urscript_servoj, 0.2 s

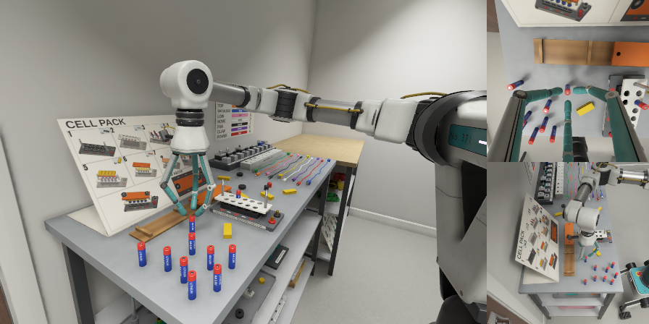R joints 101 24 -86 86 -87 96 9, 559 -6 68, 0 0 -100, -60 -80 0, 25, tips 0 -19 199, 16 9 199, -16 9 200. Torso joints 258. Base. Camera 278 393 325, 35 -90 -27, -93 -37 5
servoj([1.7605, 0.4230, -1.4953, 1.5051, -1.5250, 1.6812, 0.1605])
rq_move(219)
set_thumb([0.000, -0.019, 0.199])
set_index([0.016, 0.009, 0.199])
set_middle([-0.016, 0.009, 0.200])
set_torso([0.258])
set_base([0.000, 0.000, 0.0000])

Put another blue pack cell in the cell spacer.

servoj([1.7337, 0.4274, -1.5042, 1.5110, -1.5404, 1.6560, 0.1601])
set_index([0.016, 0.010, 0.199])
